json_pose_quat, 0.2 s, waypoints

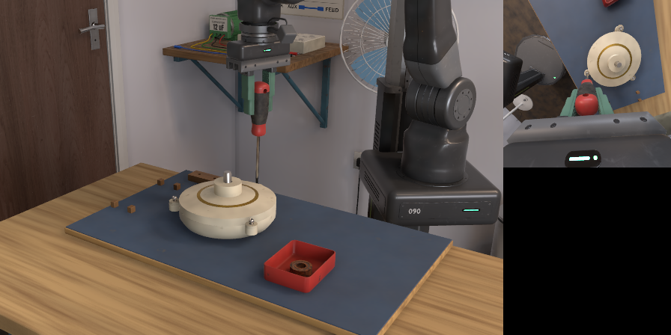R 299 -432 215, 0 0 -100, 55 -83 0, 31. Camera 1434 -517 529, -93 6 -36, 6 100 1
{"arm": {"position": [0.299, -0.432, 0.215], "rotation": [0.001, -0.958, -0.287, 0.000], "gripper": 0.031}}

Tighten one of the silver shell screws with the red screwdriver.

{"arm": {"position": [0.299, -0.433, 0.224], "rotation": [0.001, -0.952, -0.306, 0.001], "gripper": 0.022}}
